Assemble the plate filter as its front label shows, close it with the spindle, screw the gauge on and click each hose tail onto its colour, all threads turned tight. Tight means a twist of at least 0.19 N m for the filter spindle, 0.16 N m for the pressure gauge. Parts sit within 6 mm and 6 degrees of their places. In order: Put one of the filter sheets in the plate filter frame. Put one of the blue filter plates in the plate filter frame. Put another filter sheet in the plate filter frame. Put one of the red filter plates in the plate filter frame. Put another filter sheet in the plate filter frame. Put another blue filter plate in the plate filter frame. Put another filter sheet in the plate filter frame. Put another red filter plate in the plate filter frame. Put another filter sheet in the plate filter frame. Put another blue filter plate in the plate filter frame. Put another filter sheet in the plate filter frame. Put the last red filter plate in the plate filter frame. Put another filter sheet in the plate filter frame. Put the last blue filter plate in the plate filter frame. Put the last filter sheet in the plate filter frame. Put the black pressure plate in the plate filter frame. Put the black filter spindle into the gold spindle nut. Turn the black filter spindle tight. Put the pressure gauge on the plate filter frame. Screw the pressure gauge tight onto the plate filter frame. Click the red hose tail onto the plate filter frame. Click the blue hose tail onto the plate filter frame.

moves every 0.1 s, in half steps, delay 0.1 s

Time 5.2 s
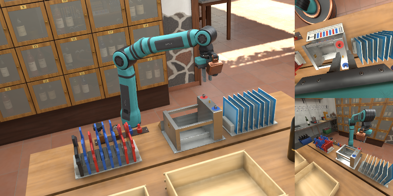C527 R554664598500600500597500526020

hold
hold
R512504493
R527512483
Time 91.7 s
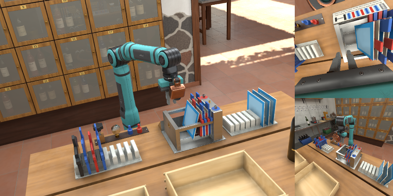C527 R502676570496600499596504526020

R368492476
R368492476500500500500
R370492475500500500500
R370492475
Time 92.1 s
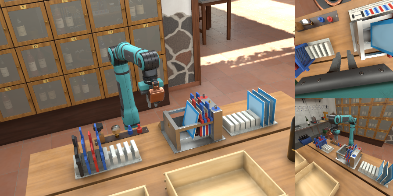C527 R482675566497600499596503526020

R370492475500500500500
R369494477498500499500
R370494475499500498500
R370492475
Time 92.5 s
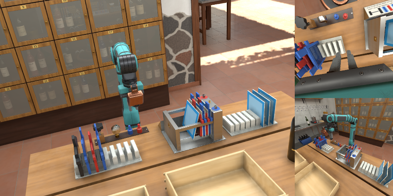C527 R456674560498600500596502526020

R370492475
R370492475500500500500
R374496476
R378498477
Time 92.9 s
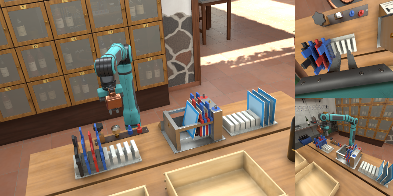C527 R433673556500600499596500526020

R398512481
R423534485500500500500
R453558491
R478574496
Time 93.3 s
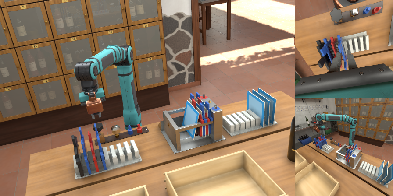C527 R414675552501600500596500526020

R494574500
R499562502
R499540502
hold
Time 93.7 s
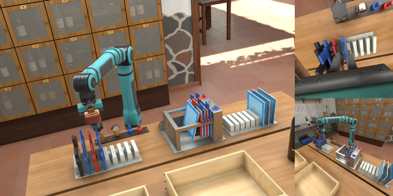C527 R411687551501600500596499526020

R502504501
hold
hold
hold
hold
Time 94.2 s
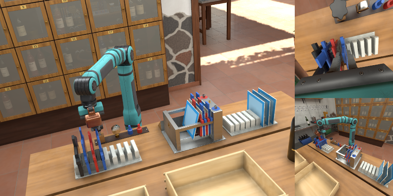C527 R411691551500600500596500526020

hold
R503498503
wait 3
R501498502500500500480
hold
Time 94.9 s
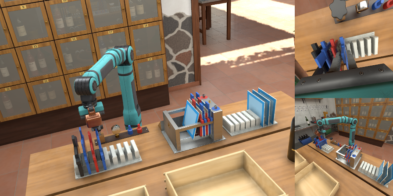C527 R411691551500600500596500526020

hold
hold
R501494502
R501478502
R501456502
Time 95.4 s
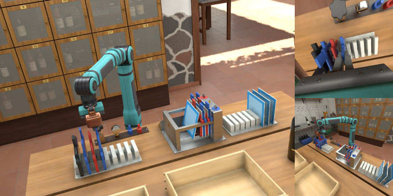C527 R411691551500600500597500526008

R499422502
R501394502
R501376502
R507372504
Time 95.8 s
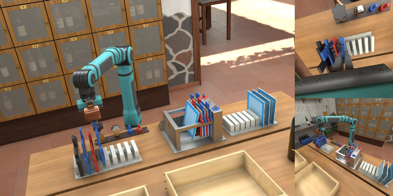C527 R411679551500600500596500526008

R525380509
R547394517
R577418529
R600442537
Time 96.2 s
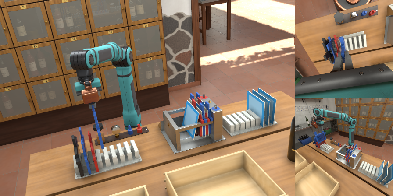C527 R415658552500600500596500526008

R615466543
R623480544
R623488544
R625488544
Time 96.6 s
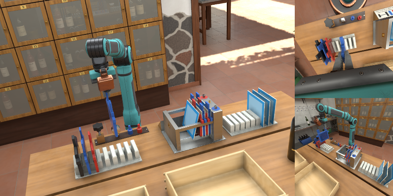C527 R431651558500600500596500526008

R622488546
R624488546
R622488546
R625490544
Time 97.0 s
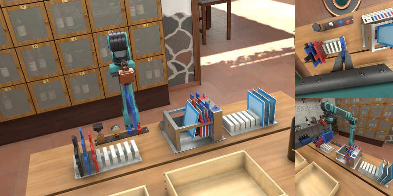C527 R456649567500600500596500526008

R623492542
R625494542
R623496542
R625500542
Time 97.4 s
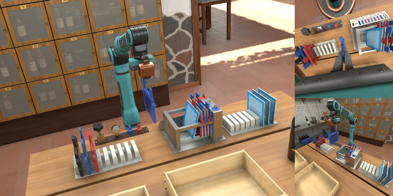C527 R478647574500600500596500526008

R623504542
R623510542
R614526537
R601540532
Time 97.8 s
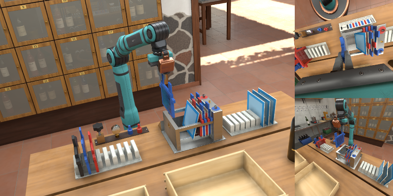C527 R500648582500600500596500526008

R577542523
R554534517
R526520509
hold
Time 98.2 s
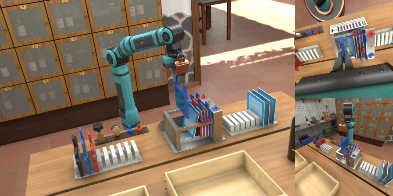C527 R515655586500600500596500526008

hold
hold
hold
R499496502498500499500
hold
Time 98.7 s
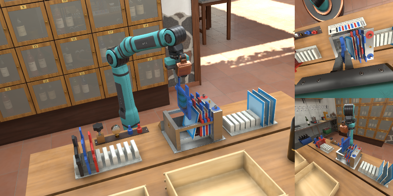C527 R517656586500600500596500526008

R499506502
R498520501
R496540501
R496554501498500499500
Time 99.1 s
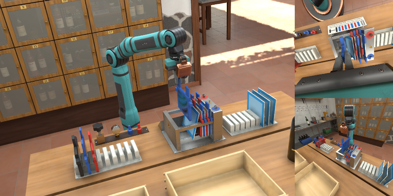C527 R517658586500600500596500526008

R498570501
R498584501
R499590502
R498586501
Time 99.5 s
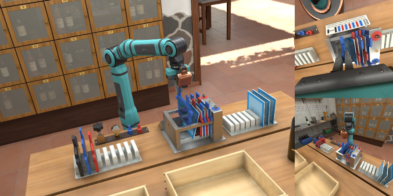C527 R517672586500600499596500526008

R505566503
R512542508
R525520509
R532506511
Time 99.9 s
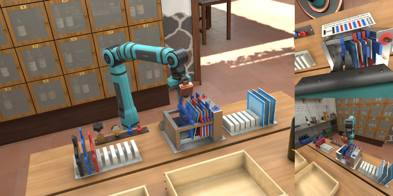C527 R518684587500600499597500526008

R534498511
R534496511
R524496511
R515498506
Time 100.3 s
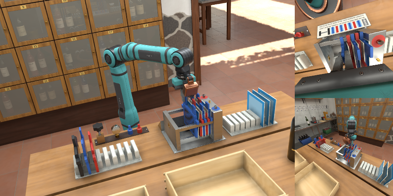C527 R524684588500600499596500526008

hold
hold
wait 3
R495496503
hold
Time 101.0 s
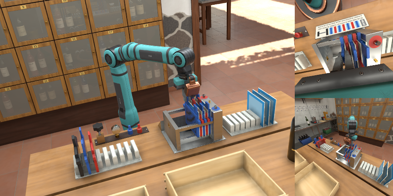C527 R526685589500600499596500526008

hold
hold
hold
R498498501500500500512
hold
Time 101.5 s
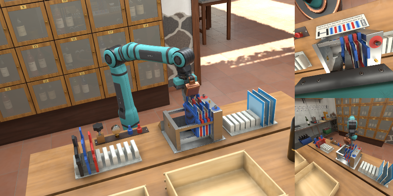C527 R525685589500600499596500526008

hold
hold
R498488501500498500500
R498470501500494500500
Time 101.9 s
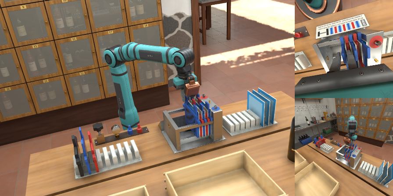C527 R525685589500600499596500526020

R501450502500486500500
R510434503500476500500
R526442504502462501500
R549460505502444501500
